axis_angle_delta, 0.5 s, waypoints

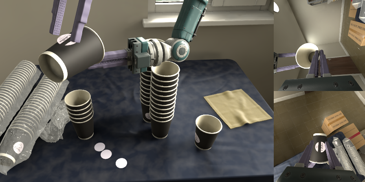R 408 6 1258, 38 -32 -87, -54 -84 7, 40. L 352 33 1157, 34 -94 7, 10 -4 -99, 5. Camera 809 120 1433, -78 3 -63, 5 100 -1

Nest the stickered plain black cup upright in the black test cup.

right position: 0.5 -4.6 0.5; rotation: 0.58 0.69 -0.43 0.1
left position: 0.6 2.3 0.5; rotation: -0.44 0.71 0.55 7.1; gripper: 0.0
